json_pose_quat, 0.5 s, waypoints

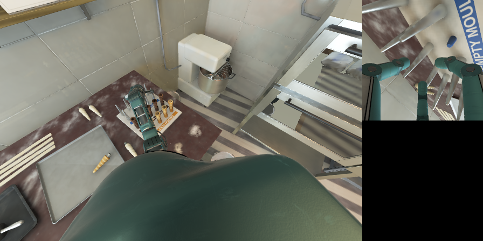R 722 -13 896, 54 24 -81, -71 64 -28, 50, tips 0 -34 152, 29 17 152, -29 17 153. Base. Camera 88 -32 1534, 44 -24 -86, -48 -88 0
{"arm": {"position": [0.722, -0.013, 0.896], "rotation": [0.309, -0.425, 0.851, -0.013], "gripper": 0.050, "thumb": [0.000, -0.034, 0.152], "index": [0.029, 0.017, 0.152], "middle": [-0.029, 0.017, 0.153]}, "base": [0.000, 0.000, 0.000]}

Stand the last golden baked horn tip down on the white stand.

{"arm": {"position": [0.715, 0.058, 0.976], "rotation": [0.303, -0.433, 0.849, -0.015], "gripper": 0.059, "thumb": [0.000, -0.038, 0.152], "index": [0.033, 0.019, 0.152], "middle": [-0.033, 0.019, 0.153]}}
